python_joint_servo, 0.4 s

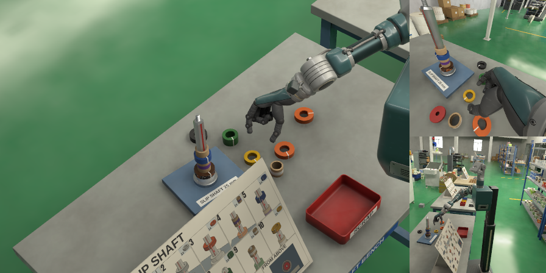R joints 30 62 -62 118 28 -38 82, 467 -114 87, 2 51 -86, 100 -6 -1, 34, tips 15 13 124, 15 80 125, 6 44 74, -10 40 66, -21 39 60. Torso joints 753. Base. Camera -86 976 1396, 38 -57 -73, -87 -48 -8
arm.servo_j([0.521, 1.076, -1.087, 2.059, 0.484, -0.660, 1.433])
arm.gripper.move(0.034)
arm.move_thumb(0.015, 0.013, 0.124)
arm.move_index(0.015, 0.080, 0.125)
arm.move_middle(0.006, 0.044, 0.074)
arm.move_ring(-0.010, 0.040, 0.066)
arm.move_little(-0.021, 0.039, 0.060)
torso.move(0.753)
base.move(0.000, 0.000, 0.000)

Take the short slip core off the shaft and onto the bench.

arm.servo_j([0.827, 0.890, -1.176, 1.888, 0.803, -0.748, 1.168])
arm.gripper.move(0.027)
arm.move_thumb(0.015, 0.018, 0.124)
arm.move_index(0.015, 0.074, 0.125)
arm.move_middle(0.006, 0.044, 0.075)
arm.move_ring(-0.010, 0.040, 0.065)
arm.move_little(-0.021, 0.038, 0.060)
